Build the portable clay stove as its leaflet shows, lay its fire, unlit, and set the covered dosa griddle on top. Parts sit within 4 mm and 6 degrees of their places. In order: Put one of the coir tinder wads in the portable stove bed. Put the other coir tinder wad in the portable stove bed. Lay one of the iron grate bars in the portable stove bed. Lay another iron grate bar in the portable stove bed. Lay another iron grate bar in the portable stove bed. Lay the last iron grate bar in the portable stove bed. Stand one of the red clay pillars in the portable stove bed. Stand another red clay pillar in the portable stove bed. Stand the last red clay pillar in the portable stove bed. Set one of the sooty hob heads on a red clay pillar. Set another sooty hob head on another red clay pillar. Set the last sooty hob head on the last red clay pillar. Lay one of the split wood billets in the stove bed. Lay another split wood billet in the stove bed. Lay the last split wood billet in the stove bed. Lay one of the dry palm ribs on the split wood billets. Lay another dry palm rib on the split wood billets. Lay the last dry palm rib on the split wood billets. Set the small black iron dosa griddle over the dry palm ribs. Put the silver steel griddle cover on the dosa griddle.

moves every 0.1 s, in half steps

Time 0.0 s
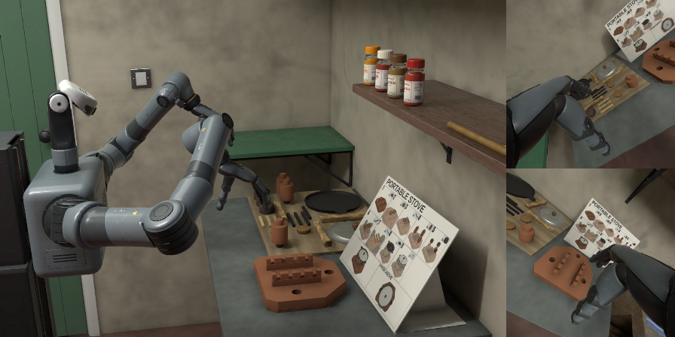C517 R487641617500600500599500514096t517487622i529606624m506607625r482607621e453618527 L461627719500600500401500486096t517513622i529394623m506393625r482393621e376639744

hold
R500498500 L500498500
R500490500e500490500 L500490500e500490500
R500480500e500480500 L500480500e500480500
R500472500e500472500 L499472498e500472500
R499464498e500466500 L499464498e500466500
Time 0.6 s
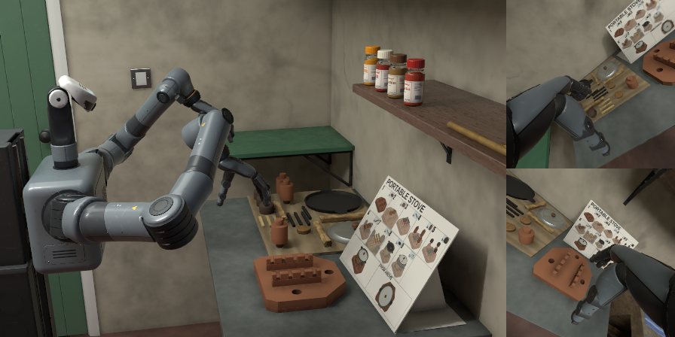C517 R487637617500600500599500514096t517487622i529606624m506607625r482607621e453614528 L461623719500600500401500486096t517513622i529394623m506393625r482393621e376635744

R499456498e500458500 L500456500e500458500
R500450500e500454500 L500450500e500452500
R500448500e501452502 L500450500e500450500
R498452501e500454500 L500452500e500454500
R500454500e500454500 L500454500e500454500
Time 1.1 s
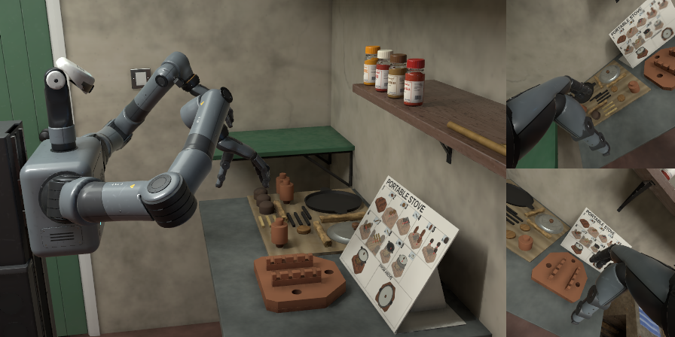C517 R487623616500600500599500514096t517487622i529606624m506607625r482607621e453602528 L461609719500600500401500486096t517513622i529394623m506393625r482393621e376622745

R500456500e500456500 L500456500e500456500
R500458500e500458500 L500456500e500458500
R500458500e500458500 L500456500e500458500
R500460500e500458500 L499460498e500460500
R500458500e500458500 L499458498e500458500
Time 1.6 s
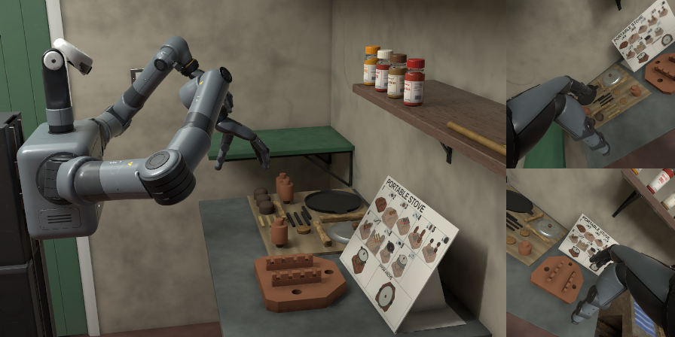C517 R487611617500600500599500514096t517487622i529606624m506607625r482607621e453590528 L461597719500600500401500486096t517513622i529394623m506393625r482393621e376610745

R499460498e500460500 L498460501e500460500
R499458498e500458500 L500458500e500458500
R500456500e500456500 L500456500e500456500
R500456500e500456500 L500456500e500456500
R500458500e500456500 L500456500e500458500
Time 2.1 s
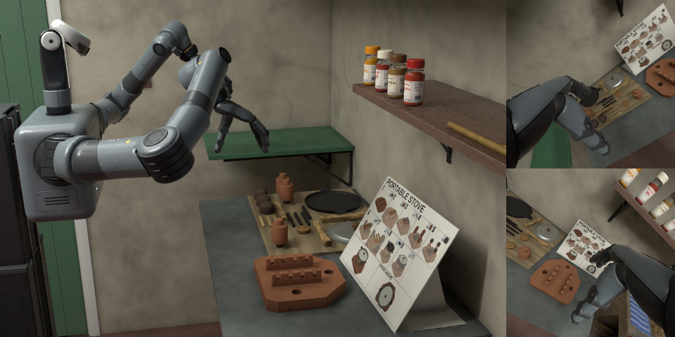C517 R487601616500600500599500514096t517487622i529606624m506607625r482607621e453578528 L461587719500600500401500486096t517513622i529394623m506393625r482393621e376598744

R500456500e500456500 L500454500e500456500
R500456500e500456500 L500456500e500456500
R500456500e500458500 L500458500e500458500
R500458500e500458500 L499458498e500460500
R498458501e500458500 L499458498e500458500
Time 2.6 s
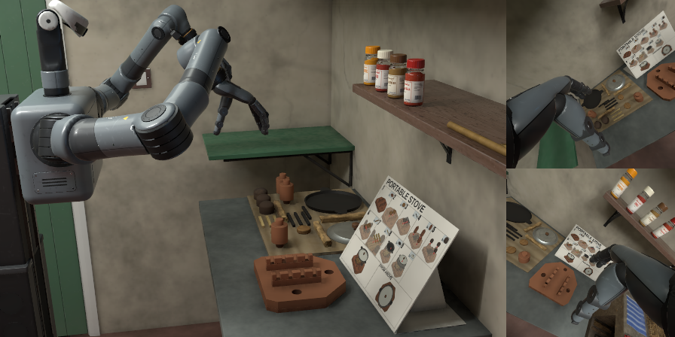C517 R487588617500600500599500514096t517487622i529606624m506607625r482607621e453566528 L461574719500600500401500486096t517513622i529394623m506393625r482393621e376586744

R497462499e500460500 L500462500e498460501
R499462498e500462500 L500462500e500462500
R500462500e499462498 L500462500e499464498
R500468500e499464498 L500468500e497468499
R500478500e499470498 L500478500e497476499
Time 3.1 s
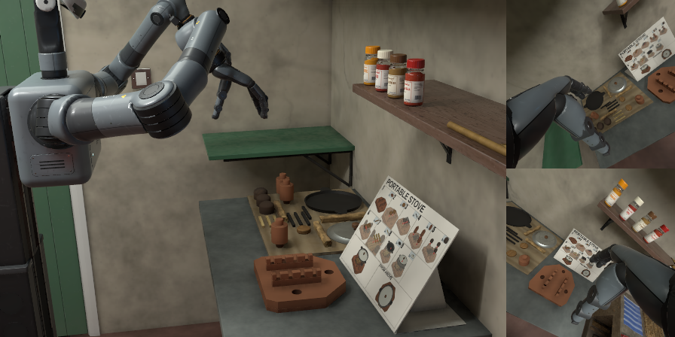C517 R487578617500600500599500514096t517487622i529606624m506607625r482607621e453556528 L461564719500600500401500486096t517513622i529394623m506393625r482393621e376576744

R500486500e499482498 L500486500e499486498
hold
hold
hold
hold
R495502503505500504500
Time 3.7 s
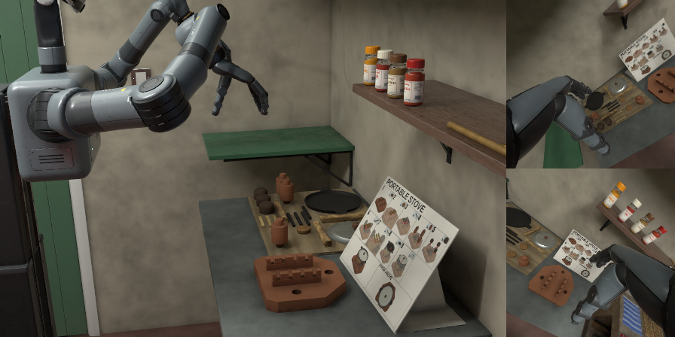C517 R487576617500600500599500514096t517487622i529606624m506607625r482607621e453553527 L461562719500600500401500486096t517513622i529394623m506393625r482393621e376574744

R488506510510502508500e499500498
R479508516518502512500e496502493
R472510523524504518500e495502492
R464512528530506524500e492504488
R455510534534508530500e491504487
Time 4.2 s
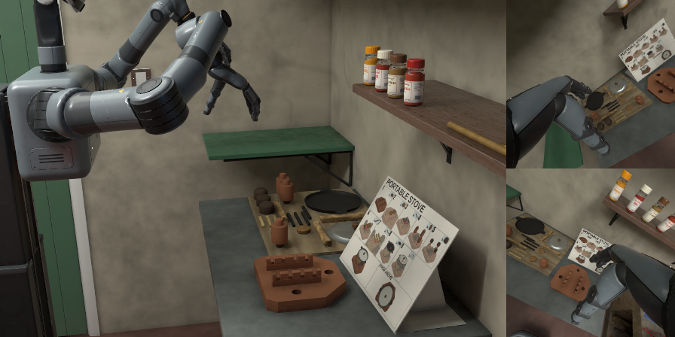C517 R482578622489598515599510512096t517487622i529606623m506607625r482607621e452554525 L461562719500600500401500486096t517513622i529394623m506393625r482393621e376574744

R448504538539512539500e490508480
R443494541547518546500e487508480
R441484541550524556500e484512475
R441472541551528564500e483508478
R450458540552536573500e482508476
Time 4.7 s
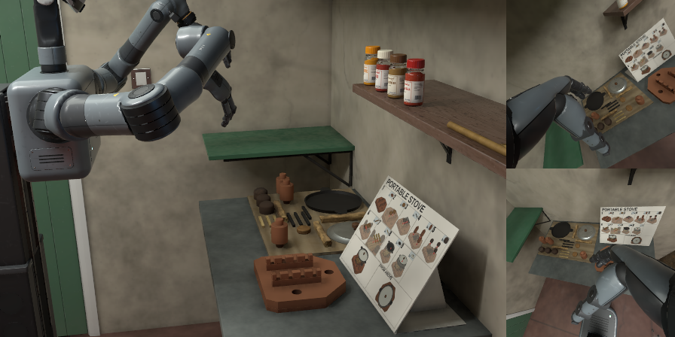C517 R466576634458571556588546508096t517487622i529606623m506607625r482607621e448556520 L461562719500600500401500486096t517513622i529394623m506393625r482393621e376574744

R462444537553542582500e479510471
R479434530554548594500e476510470
R504426521552554602500e474506471
R530424509549558609500e473508470
R556430497548560614500e473508472
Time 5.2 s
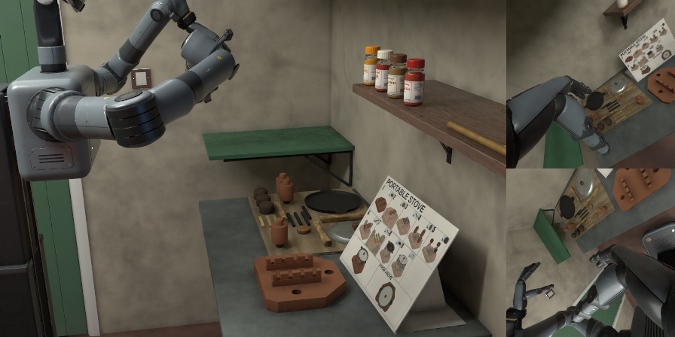C517 R462554644471488595520596519096t517487622i529606623m506607625r482607621e442558513 L461562719500600500401500486096t517513622i529394623m506393625r482393621e376574744

R582446483545562621500e472506475
R604466466544566626500e470510472
R622492449542568630500e469504475
R625524436540566629500e469502475
R624554420539568627500e470502479
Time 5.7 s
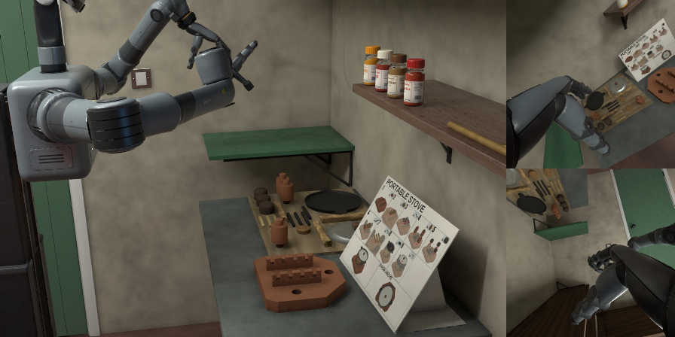C517 R490546635554467578449561561096t517487622i529606623m506607625r482607621e434559506 L461562719500600500401500486096t517513622i529394623m506393625r482393621e376574744

R612580408540570624500e467500478
R594604403538570621500e471502481
R571622399535570616500e472500482
R546628399532570608500e474500486
R523632399529570600500e475498487
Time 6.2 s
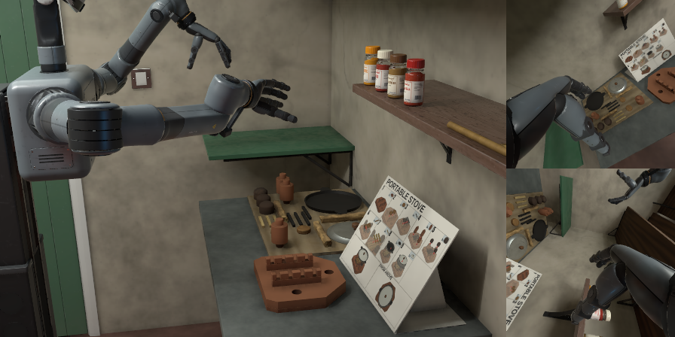C517 R517575608588540526481480596096t517487622i529606623m506607625r482607621e427558500 L461562719500600500401500486096t517513622i529394623m506393625r482393621e376574744

R503630405527568592500e474494486
R485624410524564585500
R469608422517558575500
R461594432514554565500
R459582443510548556500
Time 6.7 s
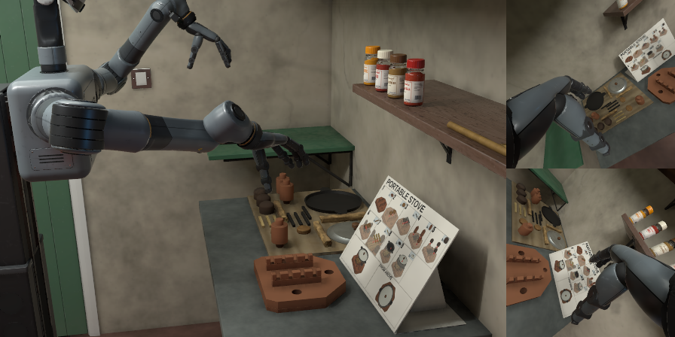C517 R513610583538592501558475578096t517487622i529606623m506607625r482607621e420557498 L461562719500600500401500486096t517513622i529394623m506393625r482393621e376574744

R459566455506540546500
R464550463503532538500
R471536474504524528500
R479524483502516518500
R489510490499508510500
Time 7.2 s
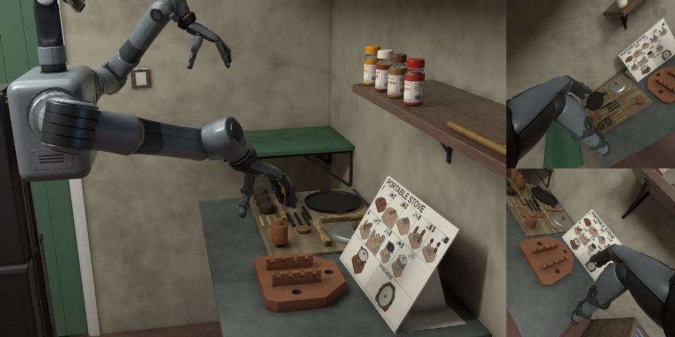C517 R501625572502600500585498553096t517487622i529606623m506607625r482607621e418556497 L461562719500600500401500486096t517513622i529394623m506393625r482393621e376574744

R496502498
hold
hold
hold
B500500501
B500500508
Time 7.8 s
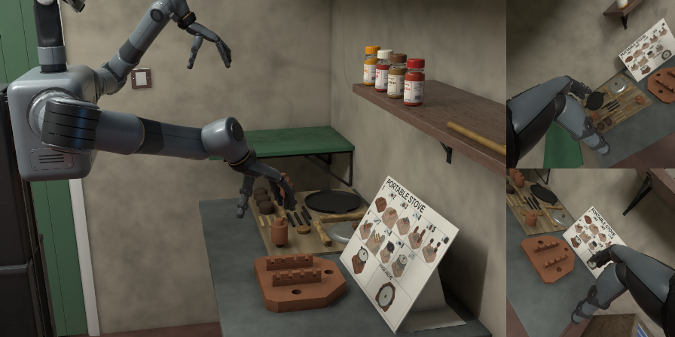C517 R501626572500600500585500552096t517487622i529606623m506607625r482607621e418556497 L461562719500600500401500486096t517513622i529394623m506393625r482393621e376574744

B500500518
L498500501 B500500530
L498500504 B500500539
R499500506 L496500505 B500500548
B500500556
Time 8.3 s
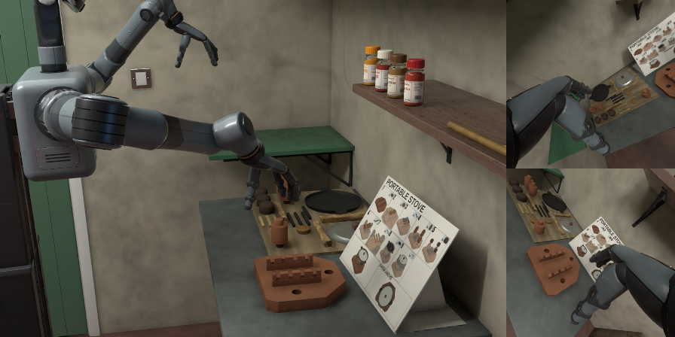C517 R505626588500600500579500562096t517487622i529606623m506607625r482607621e431556504 L448562730500600500403500474096t517513622i529394623m506393625r482393621e360574745

B500500563
L498500501 B500500568
B500500573
R499498503 B500500577
R499498503 B500500580
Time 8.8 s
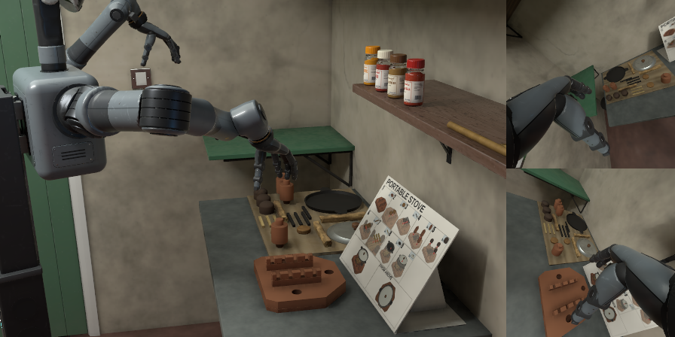C517 R507626622500600500562500578096t517487622i529606623m506607625r482607621e458556526 L419562747499600500412500453096t517513622i529394623m506393625r482393621e326575741

B500500581
B500500580
B500500577
B500500574
B500500569
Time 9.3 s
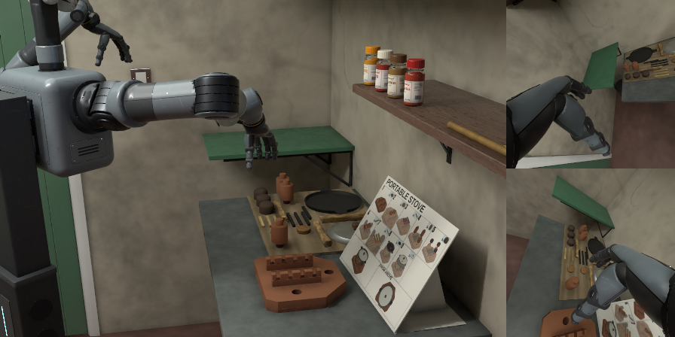C517 R498626666500600500537500593096t517487622i529606623m506607625r482607621e479556559 L376562759500600500430500429096t517513622i529394623m506393625r482393621e291575725

B500500563
B500500555
R501500497 B500500547
B500500539
L503498498 B500500529
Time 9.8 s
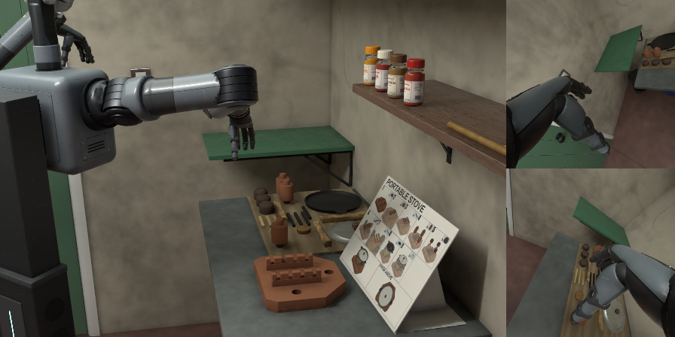C517 R483626695500600500514500599096t517487622i529606623m506607625r482607621e488556584 L343562759500600500448500415096t517513622i529394623m506393625r482393621e270575709

R503500498 B500500518
L504500500 B500500508
R503500498 B504500502
B513500499
B525500499
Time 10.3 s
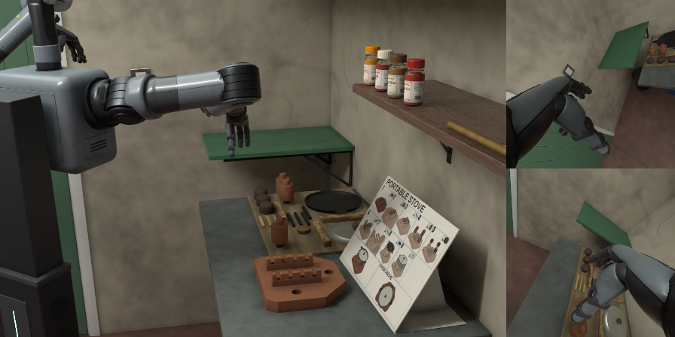C517 R481625700500600500511500599096t517487622i529606623m506607625r482607621e490556590 L339561759500600500451500413096t517513622i529394623m506393625r482393621e268574708

B535500500
B544500501
B552500501
B559500501
B563500500
